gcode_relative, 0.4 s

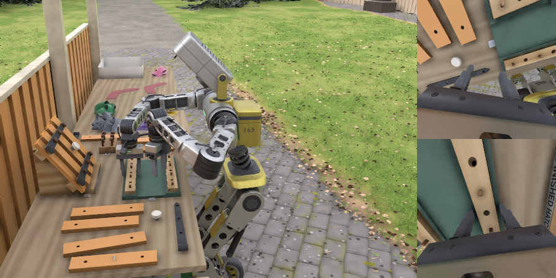R 436 59 36, 0 0 -100, 100 2 0, 56. L 313 274 145, 0 0 -100, -51 -86 0, 56. Base. Camera 297 1657 818, -11 -92 -37, -99 12 1

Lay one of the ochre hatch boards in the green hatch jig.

T1 G91 G1 X-8.6 Y-37.6 Z27.9 A-0.7 B0.1 C-10.7 S56.4
T2 G91 G1 X80.1 Y20.5 Z-25.8 A0.0 B-0.1 C15.0 S74.7
